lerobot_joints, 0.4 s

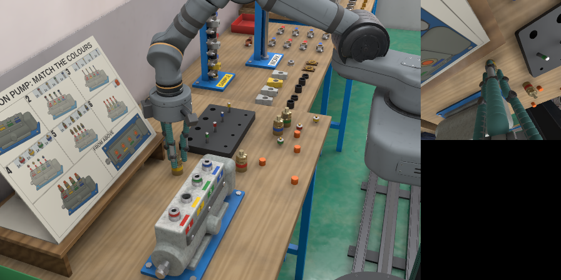R joints 20 -38 55 87 -12 45 -3, 613 76 808, 0 0 -100, 15 -99 0, 26. Torso joints 749. Base. Camera 182 950 1512, 30 -78 -56, -94 -34 -3
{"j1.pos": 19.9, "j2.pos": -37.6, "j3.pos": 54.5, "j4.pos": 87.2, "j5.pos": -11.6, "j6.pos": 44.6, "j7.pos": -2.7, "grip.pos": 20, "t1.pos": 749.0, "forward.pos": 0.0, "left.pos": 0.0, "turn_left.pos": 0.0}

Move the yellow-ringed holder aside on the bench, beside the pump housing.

{"j1.pos": 17.1, "j2.pos": -37.7, "j3.pos": 52.1, "j4.pos": 86.4, "j5.pos": -12.7, "j6.pos": 48.5, "j7.pos": -0.8, "grip.pos": 14, "t1.pos": 749.0, "forward.pos": 0.0, "left.pos": 0.0, "turn_left.pos": 0.0}
